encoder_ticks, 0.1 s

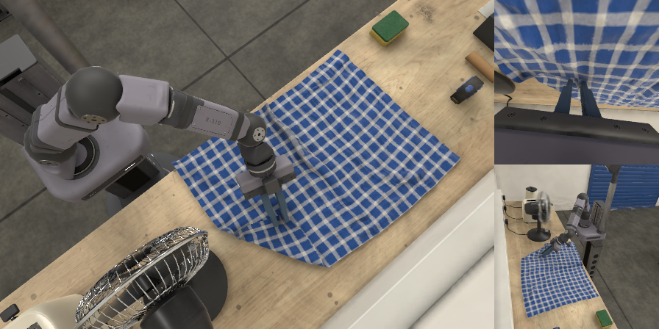R joints -52 34 97 -57 46 107, 511 306 19, 64 -16 -75, 26 97 1, 19. Torso joints 755. Camera 536 183 926, -20 16 -97, 63 78 0
1458,2434,3152,1398,2572,3268,19,755

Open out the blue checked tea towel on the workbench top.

1459,2437,3150,1398,2571,3268,10,755
